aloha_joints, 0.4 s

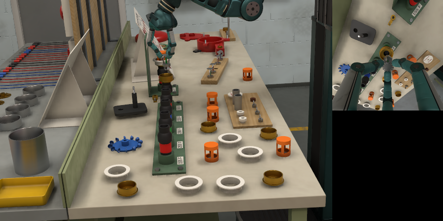R joints -14 18 101 -8 -80 -169, 522 95 217, 0 0 -100, -100 -3 0, 24, tips 0 -19 152, 18 10 152, -18 10 152. Torso joints 811. Base. Camera 548 1869 668, -1 -94 -35, -100 3 -7
[-0.245, 0.311, 1.771, -0.140, -1.401, -2.956, 0.16, 0.000, -0.019, 0.152, 0.018, 0.010, 0.152, -0.018, 0.010, 0.152, 0.811, 0.000, 0.000, 0.000]

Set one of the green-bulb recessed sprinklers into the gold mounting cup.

[-0.249, 0.310, 1.762, -0.138, -1.385, -2.957, 0.06, 0.000, -0.014, 0.149, 0.012, 0.005, 0.149, -0.013, 0.006, 0.150, 0.811, 0.000, 0.000, 0.000]
